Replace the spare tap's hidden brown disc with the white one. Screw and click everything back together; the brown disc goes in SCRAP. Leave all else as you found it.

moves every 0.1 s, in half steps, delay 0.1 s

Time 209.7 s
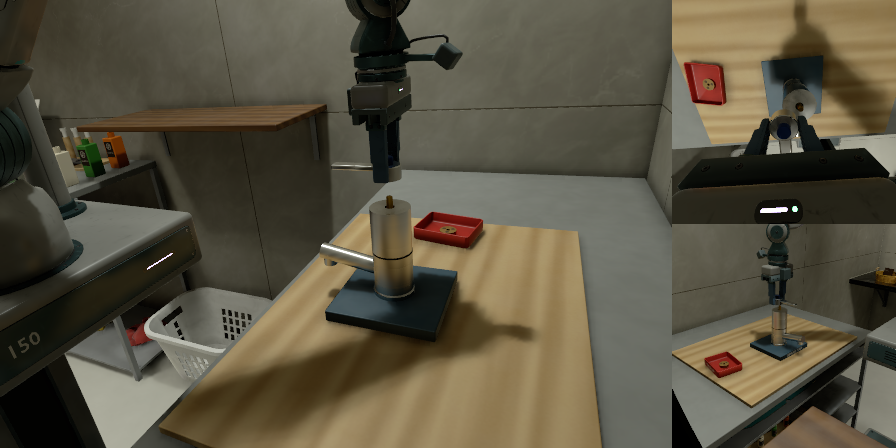C524 R514547391500600500458500409039e442440380

R498500466
R498500480
hold
hold
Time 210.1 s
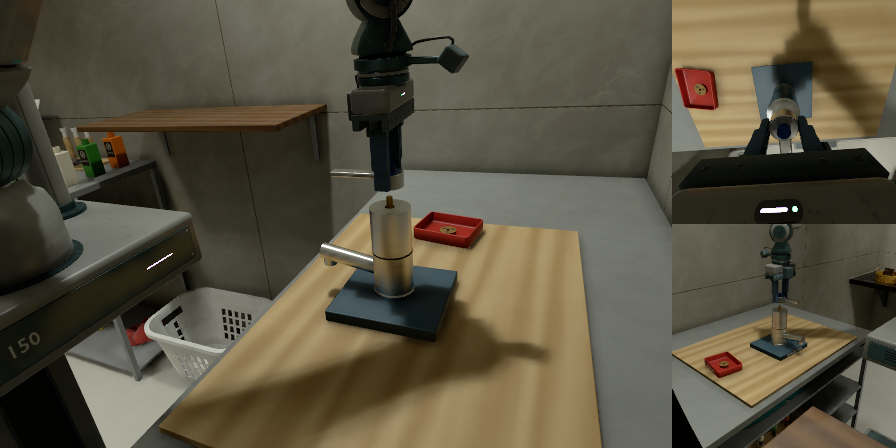C524 R514547385500600500458500409039e441439377

hold
R500498500
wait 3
R500500500
R498502501
R498504501
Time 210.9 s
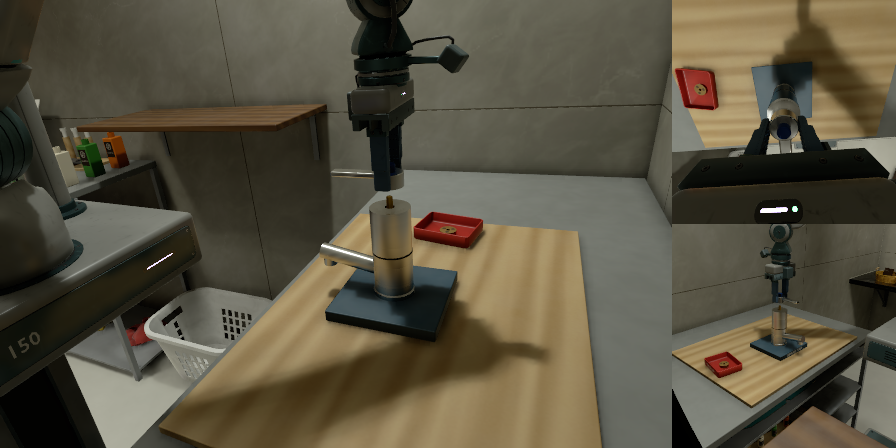C524 R514547385500600500458500409039e441439377

R500506500
R500508500
R500510500
R500510500
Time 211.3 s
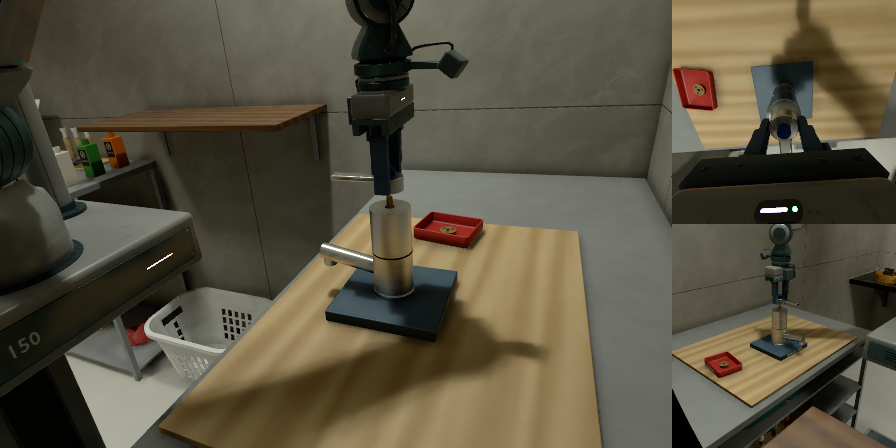C524 R514549385500600500458500409039e442440377

R500510500
R500510500
R500510500
R500510500
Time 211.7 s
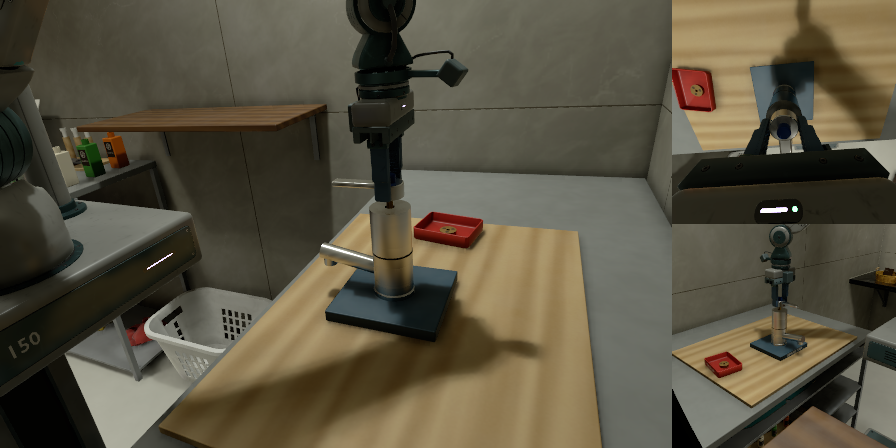C524 R514551386500600500458500409039e443441377

R500508500
R499508498
R499508498
R500510500
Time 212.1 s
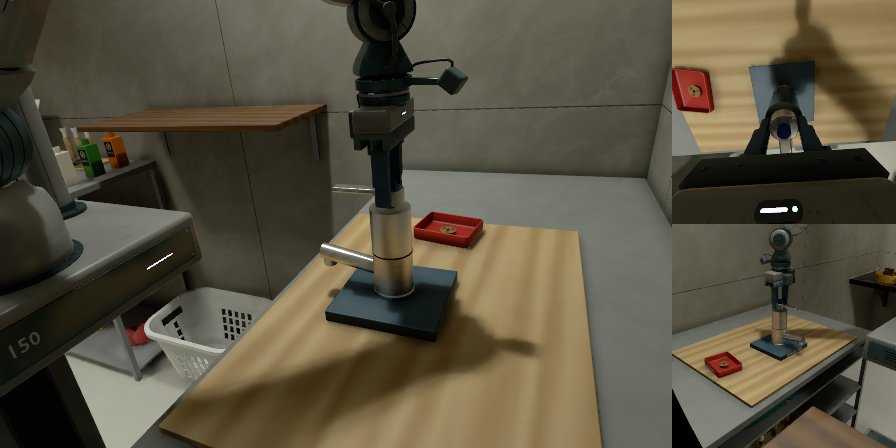C524 R514553386500600500458500409039e444441377

R498510501
R498510501
R500500500
hold
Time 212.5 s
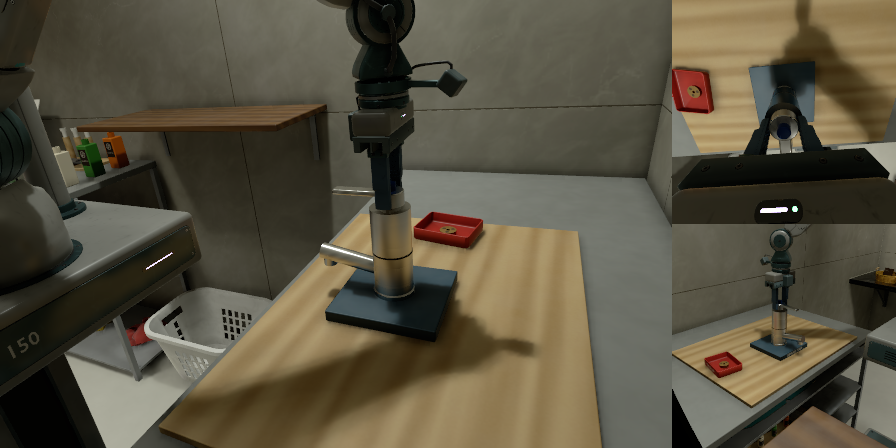C524 R514553385501600500458500409039e445442377

hold
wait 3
R498504501
R498506501
R498510501
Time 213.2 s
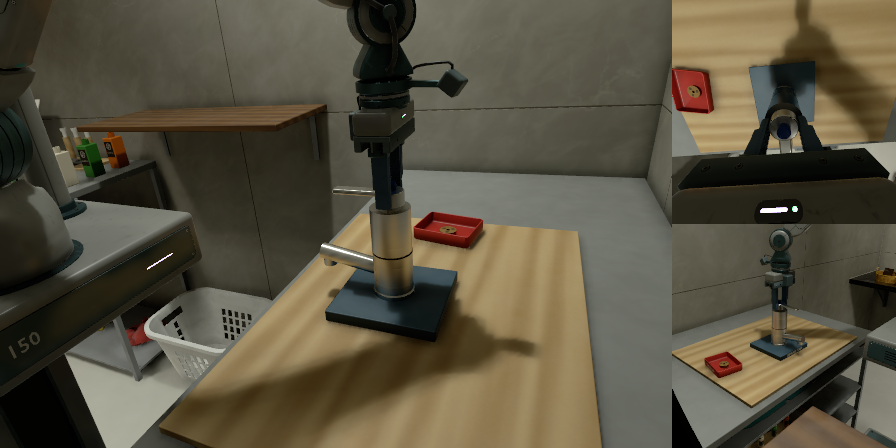C524 R514553386500600500458500409039e444442377

R500514500
R500516500
R498518501
R498520501
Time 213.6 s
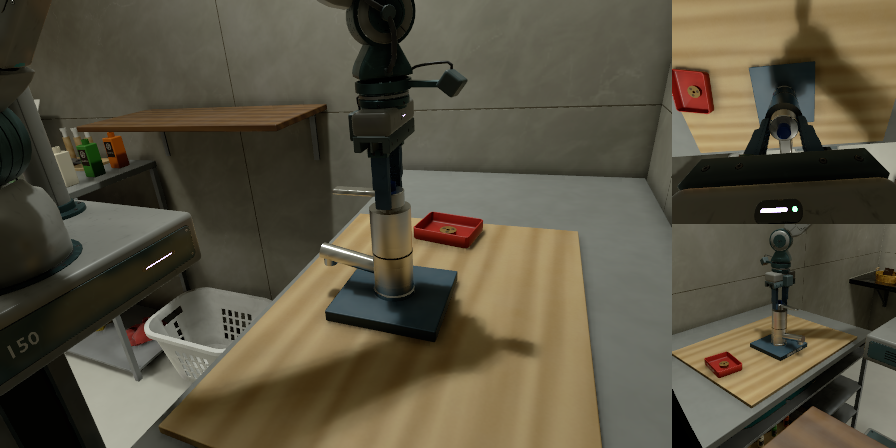C524 R514553386501600500458500409039e445442377

hold
R499514498
R499508498
R498506501
R498502501
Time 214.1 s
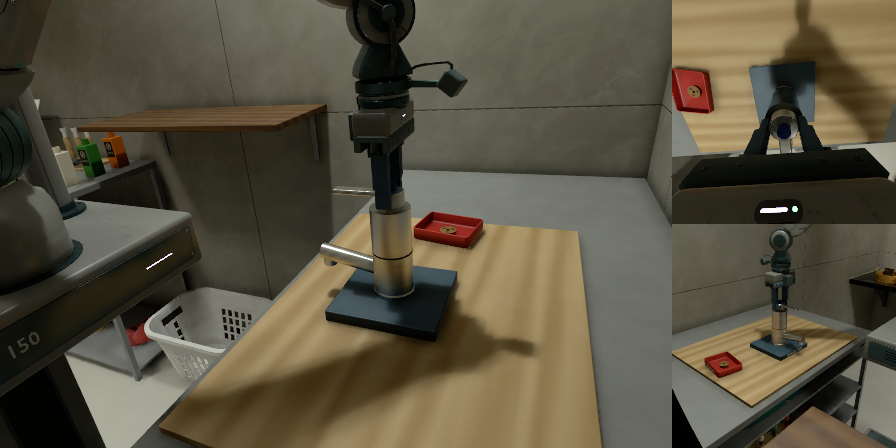C524 R514553386501600500458500409039e444442377

hold
hold
R499502498501500502512
hold
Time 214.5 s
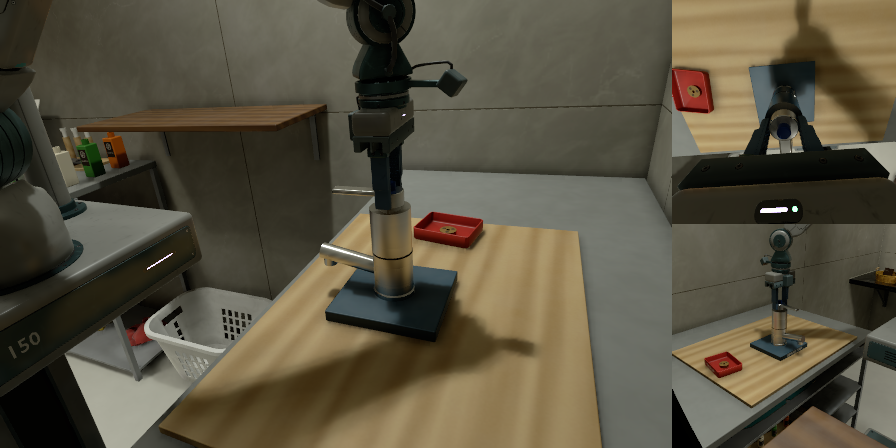C524 R514553386500600500458500409039e444442377

R500502500
hold
R500494500
R500484500
R500470500
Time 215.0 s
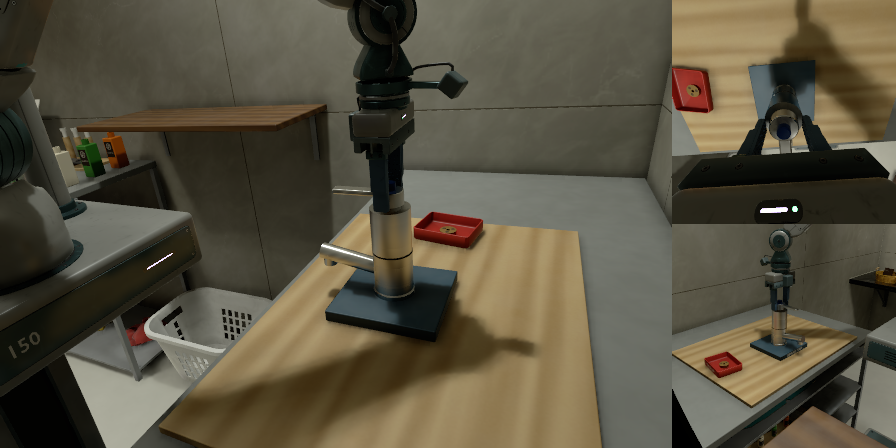C524 R514553386500600500458500409051e445442377

R500460500
R500462500
R502472499
R502482499
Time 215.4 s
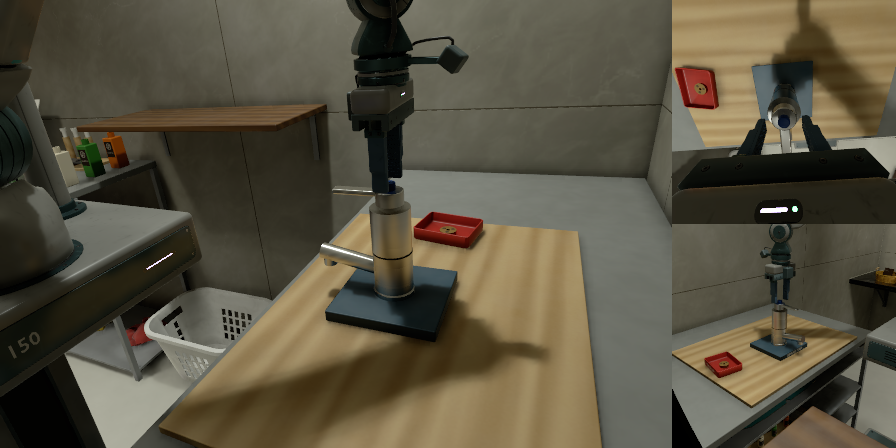C524 R514546386500600500458500409051e441439377

hold
hold
R499500498500498500460
R499500498500498500460
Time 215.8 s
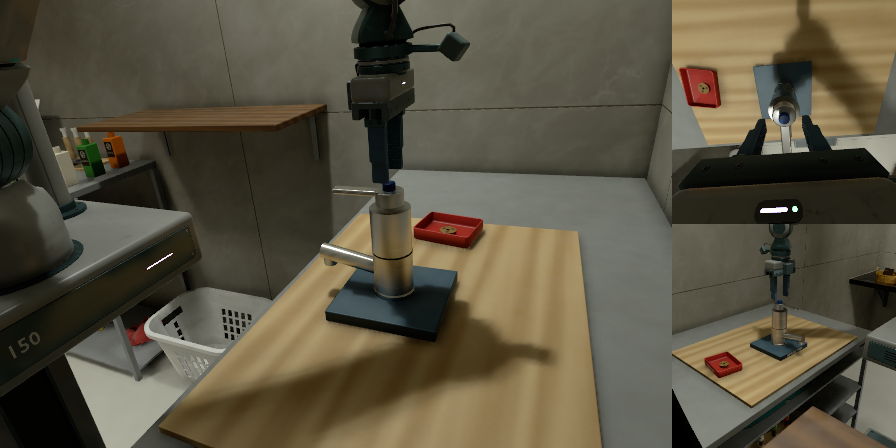C524 R514544386500600500458500409051e440439377

R500500500500500500467
hold
hold
hold
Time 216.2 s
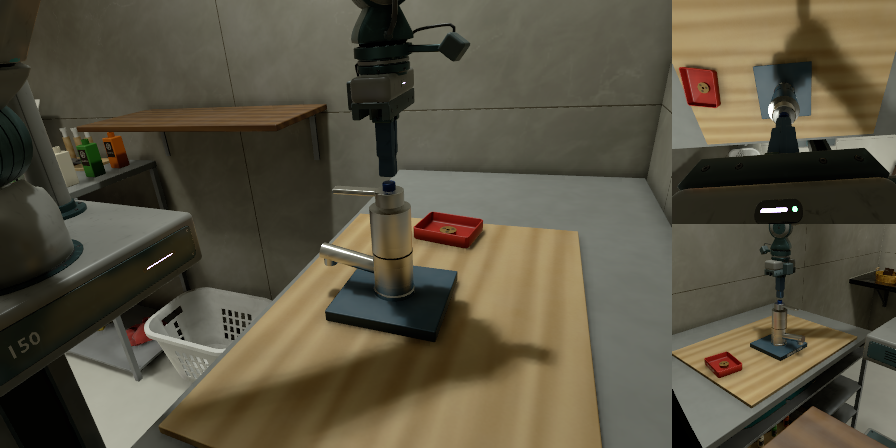C524 R514544386500600500458500409000e440439377

R499502498
R500510500
R498516501
R498518501
R500516500
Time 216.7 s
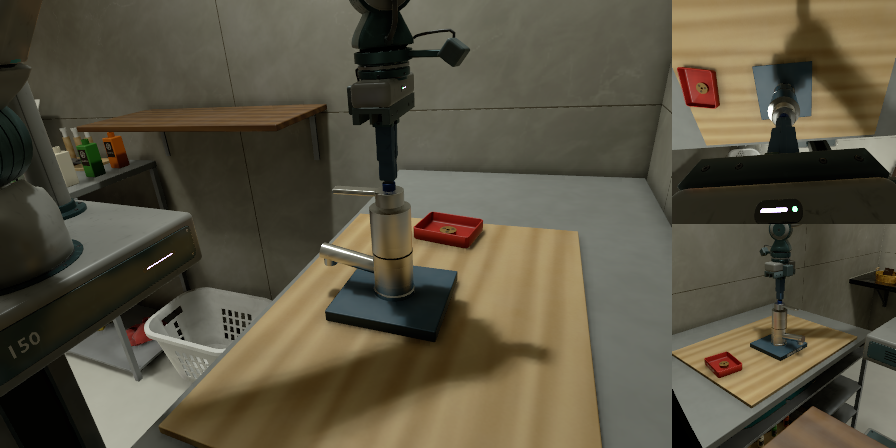C524 R514545385500600500458500409000e441439377

R499518498
R499524498
R499530498
R500534500
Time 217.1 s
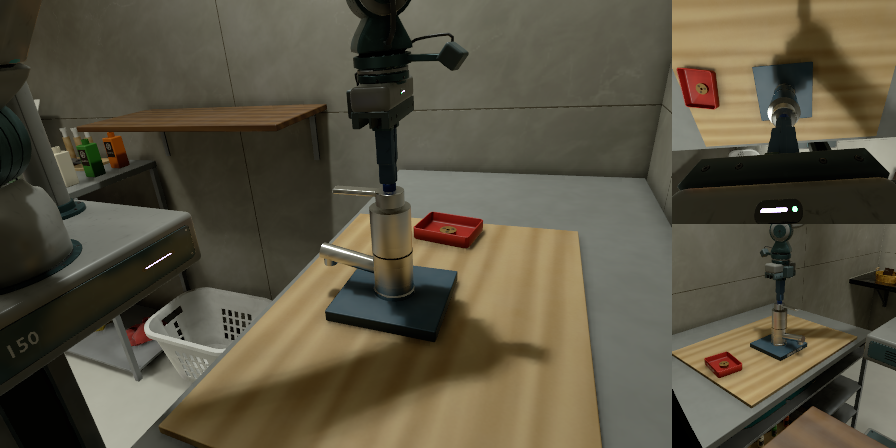C524 R514546386501600500458501409000e441439377

R500534500
hold
R497534499
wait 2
R499522498
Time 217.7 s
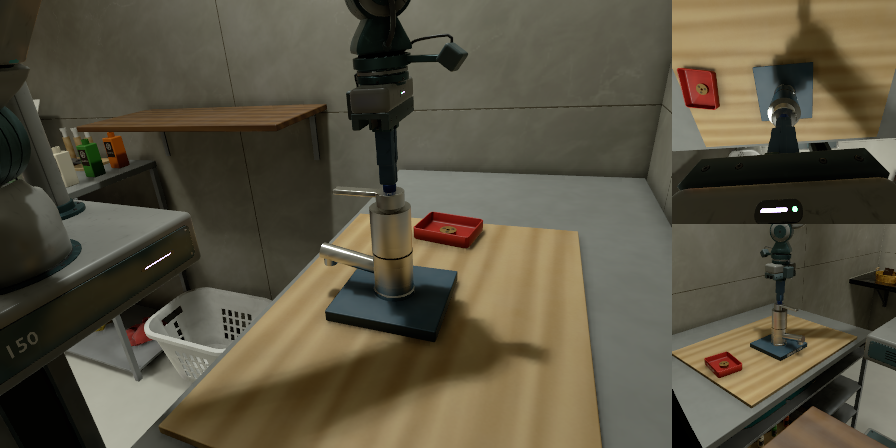C524 R514546386501600500458501409000e442439377

R499508498
R500498500
R498490501
R498488501
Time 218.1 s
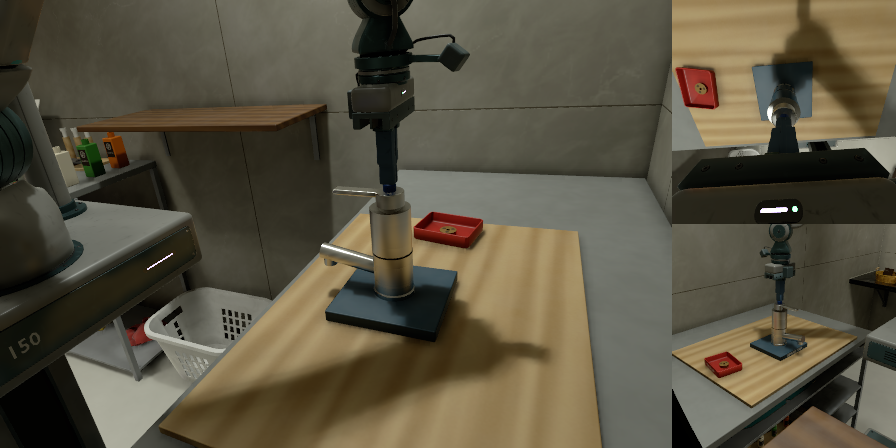C524 R514546385500600500458500409000e441440377

R500492500500500500540
R502498499500500500540
R499500498500500500540
hold
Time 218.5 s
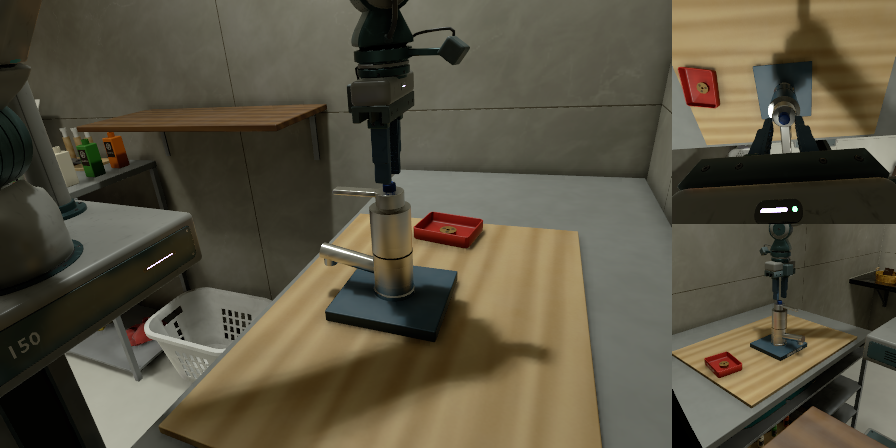C524 R514545386500600500458500409040e441439377

R500502500
R500512500
R500522500
R500530500
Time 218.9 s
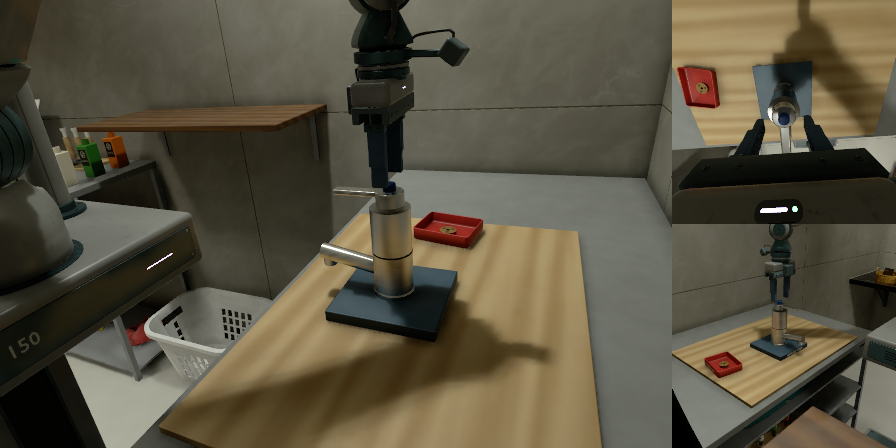C524 R514546386500600500458500409055e441439377

R500532500
R500528500
R500522500
R500512500
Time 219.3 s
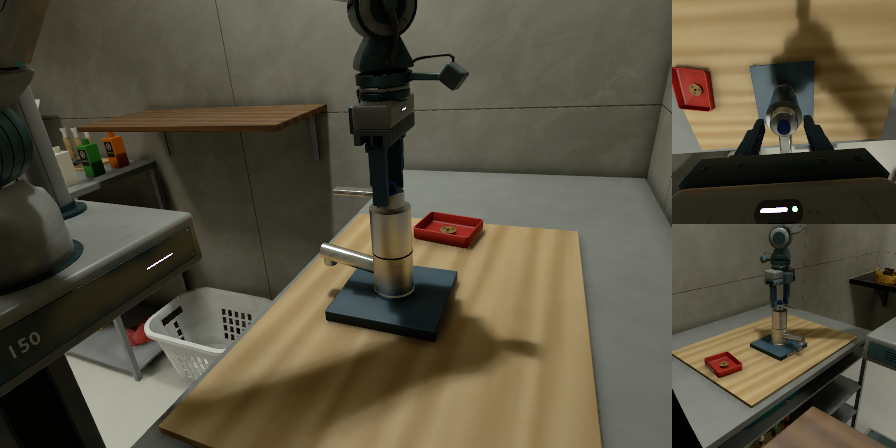C524 R514552386500600500458500409055e444441377

hold
hold
R499500498500500500460
R499500498500500500460
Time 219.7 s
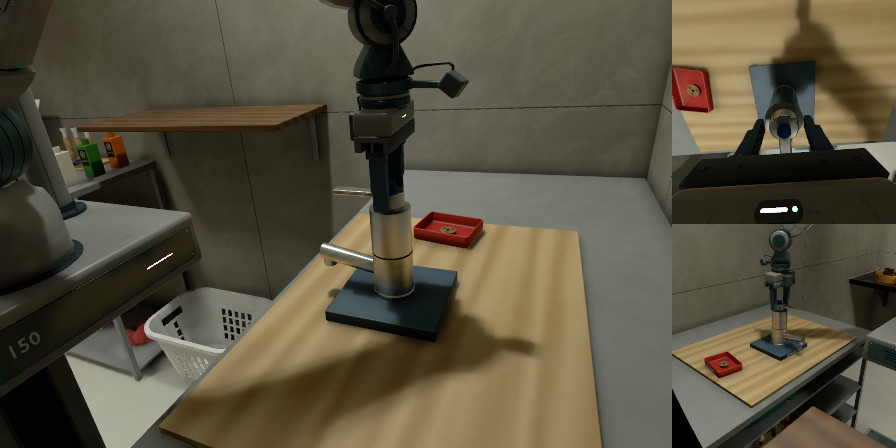C524 R514554386500600500458500409055e445442377

R500500500500500500461
R500500500
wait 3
R500498500
R500496500
hold
hold
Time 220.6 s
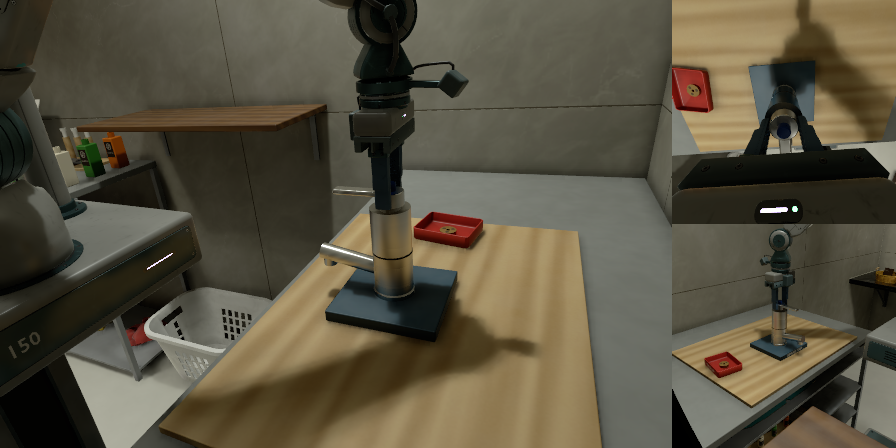C524 R514553386500600500458500409039e445442377

hold
hold
R500500500
R500502500500500500526
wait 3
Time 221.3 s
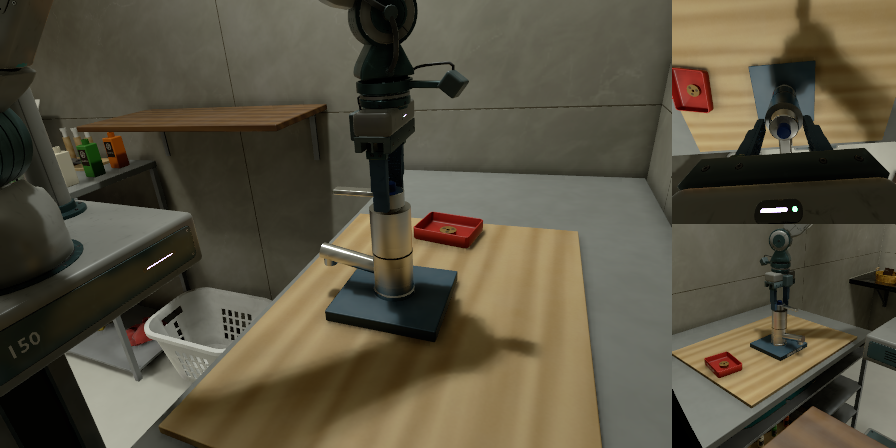C524 R514553386500600500458500409065e445442377

R499498498
R499488498
R500472500
R500452500
